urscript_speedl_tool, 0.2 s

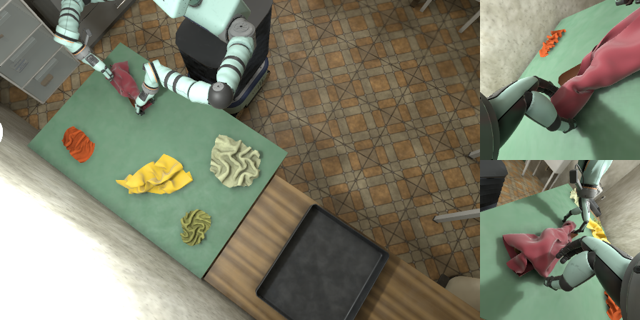R -577 1198 681, 0 100 0, 75 0 -66, 41, tips 13 12 104, 18 66 105, 3 65 105. L -406 1233 547, 0 100 0, 70 0 71, 49, tips 13 -9 104, 18 -71 105, 4 -70 105. Base. Camera 1245, -1 97 25, 100 1 0

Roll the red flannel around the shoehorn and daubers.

speedl(in_tool([0.000, 0.000, 0.000, 0.00, 0.00, 0.00]), a=5) # right
rq_move(126) # right
set_thumb([0.000, 0.000, 0.000]) # right
set_index([0.002, -0.006, 0.001]) # right
set_middle([0.000, 0.000, 0.000]) # right
speedl(in_tool([0.000, 0.000, 0.000, 0.00, 0.00, 0.00]), a=5) # left
rq_move(126) # left
set_thumb([0.000, -0.011, 0.000]) # left
set_index([0.000, 0.015, 0.000]) # left
set_middle([0.000, 0.015, 0.000]) # left
set_base([0.000, 0.000, 0.00])
